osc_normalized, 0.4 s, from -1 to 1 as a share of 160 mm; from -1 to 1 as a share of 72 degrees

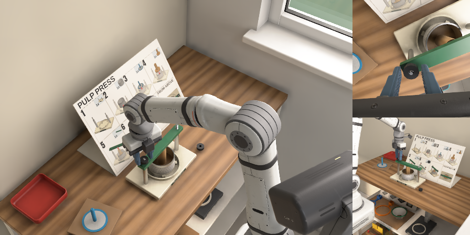R 504 -4 955, 0 -1 -100, -31 -95 1, 35. Base. Camera -70 598 2061, 40 -54 -74, -80 -60 1

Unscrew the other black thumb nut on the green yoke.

[0.001, 0.001, -0.021, 0.000, -0.002, -0.692, 0.37, 0.000, 0.000, 0.000]
